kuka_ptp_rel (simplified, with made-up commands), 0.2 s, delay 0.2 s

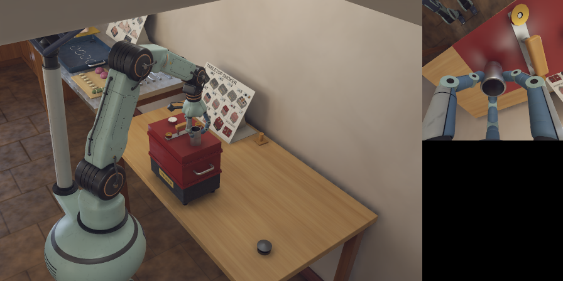R joints -19 16 104 -4 54 -9, 443 141 339, 2 -2 -100, 87 49 1, 38, tips 0 -25 146, 23 14 145, -25 15 146. Torso joints 311. Base. Camera -354 -1032 1301, 49 65 -58, 81 -59 2

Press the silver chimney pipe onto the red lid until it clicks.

PTP_REL {A1 -0.02, A2 -0.61, A3 -0.27, A4 0.04, A5 0.84, A6 -0.05}
GRIP(22.6)
